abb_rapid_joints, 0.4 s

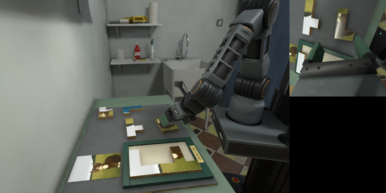R joints -50 18 119 130 -56 132, 398 218 94, 48 -42 -77, -73 -68 -8, 87. Torso joints 461. Camera 398 766 417, 19 -90 -39, -98 -20 -1
MoveAbsJ [-50.2,18.2,119.0,129.8,-56.4,132.4], vmax, fine, tool0;
g_MoveTo 87.3;
Set_torso [461.2];

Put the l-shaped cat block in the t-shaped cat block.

MoveAbsJ [-43.5,23.8,114.8,136.5,-61.5,134.7], vmax, fine, tool0;
